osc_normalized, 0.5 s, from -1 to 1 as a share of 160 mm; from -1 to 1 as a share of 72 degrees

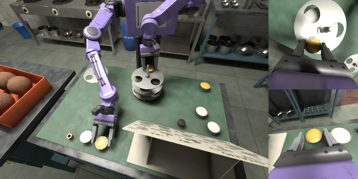R 811 -258 42, 85 -15 -50, -18 -98 0, 67. L 451 -29 151, 26 2 -96, 8 -100 0, 55. Camera 979 -84 613, -63 -4 -78, -1 100 -5

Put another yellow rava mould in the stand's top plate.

[-0.004, 0.005, 0.029, 0.000, 0.000, 0.004, 0.06, -0.002, 0.005, 0.030, 0.000, 0.000, 0.000, -0.53]
